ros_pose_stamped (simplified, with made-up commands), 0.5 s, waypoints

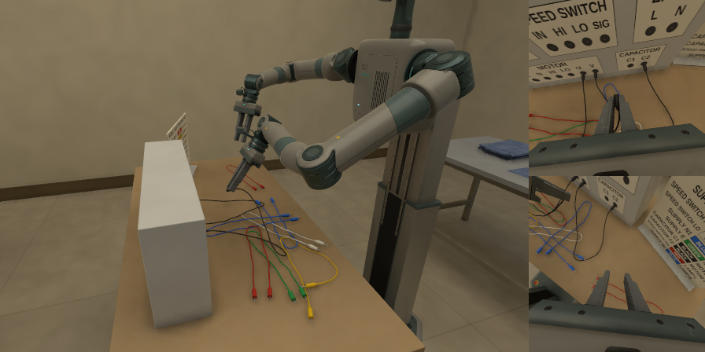R 494 -419 245, 31 18 -94, 50 -87 0, 34. L 609 -105 160, 56 1 -83, 0 -100 -1, 12. Base. Camera 826 902 646, -30 -87 -40, -95 32 1
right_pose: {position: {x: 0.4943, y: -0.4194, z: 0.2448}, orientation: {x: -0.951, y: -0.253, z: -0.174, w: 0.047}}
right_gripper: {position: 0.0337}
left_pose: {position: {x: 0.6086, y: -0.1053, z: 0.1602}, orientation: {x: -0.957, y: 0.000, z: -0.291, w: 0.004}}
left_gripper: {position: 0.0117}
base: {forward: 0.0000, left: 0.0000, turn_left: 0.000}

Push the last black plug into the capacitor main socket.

right_pose: {position: {x: 0.4943, y: -0.4196, z: 0.2448}, orientation: {x: -0.951, y: -0.253, z: -0.174, w: 0.047}}
left_pose: {position: {x: 0.6807, y: -0.1681, z: 0.0861}, orientation: {x: -0.958, y: 0.004, z: -0.288, w: -0.002}}
left_gripper: {position: 0.0000}
base: {forward: 0.0000, left: 0.0002, turn_left: 0.000}
